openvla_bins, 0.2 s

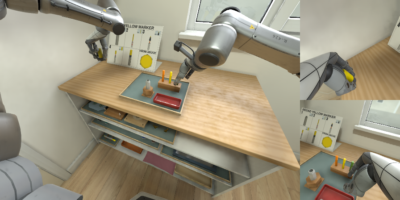R 122 -91 519, -35 58 73, 39 -62 68, 11, tips 15 31 134, 16 70 136, 7 47 76, -11 43 71. L -268 -235 632, 0 74 67, 98 15 -16, 13, tips 16 -35 134, 26 -64 135, 6 -64 135, -11 -47 60. Base. Camera 417, 0 -74 -68

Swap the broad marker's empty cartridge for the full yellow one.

126 108 143 118 143 111 27 128 128 128 128 128 128 128 128 128 128 128 128 128 128 128 128 128 128 0 128 128 128 128 128 128 128 128 128 128 128 128 128 128 128
